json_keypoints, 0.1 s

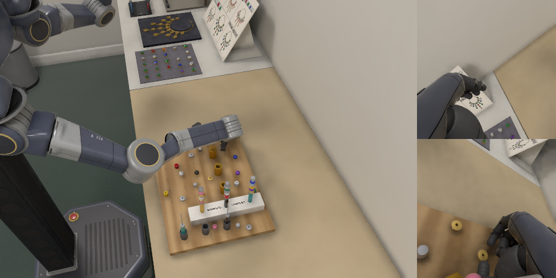R 622 -13 27, -3 4 -100, 31 95 3, 13, tips 17 27 106, 17 67 108, 6 43 74, -10 40 66, -21 39 59. L 505 339 417, 0 0 -100, -100 0 0, 96, tips 15 12 123, 21 -106 124, 4 -106 125, -13 -107 122, -28 -104 102. Base. Camera 390 -814 974, 15 65 -74, 97 -23 -1
{"right": {"points": [625.6, -17.9, 146.4, 617.2, -29.1, 26.1, 627.3, 2.3, 27.0], "thumb": [17.2, 27.0, 106.5], "index": [17.3, 66.8, 107.7], "middle": [6.5, 43.3, 74.0], "ring": [-10.0, 40.2, 66.2], "little": [-21.1, 39.1, 59.4]}, "left": {"points": [505.1, 339.0, 536.6, 446.8, 338.9, 416.8, 562.8, 338.9, 416.5], "thumb": [15.1, 12.0, 123.1], "index": [21.1, -105.7, 124.2], "middle": [4.0, -106.2, 125.3], "ring": [-12.5, -106.9, 121.5], "little": [-28.1, -104.4, 102.2]}, "base": [0.0, 0.0, 0.000]}

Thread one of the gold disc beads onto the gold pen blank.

{"right": {"points": [625.8, -17.7, 135.3, 617.6, -29.1, 15.0, 627.9, 2.6, 15.9], "thumb": [17.1, 27.1, 106.4], "index": [17.5, 67.0, 107.4], "middle": [6.5, 43.3, 74.1], "ring": [-10.1, 39.9, 65.6], "little": [-21.6, 39.0, 59.4]}, "left": {"points": [505.3, 339.1, 536.6, 447.0, 339.1, 416.7, 563.0, 339.1, 416.4]}, "base": [0.1, 0.1, 0.000]}
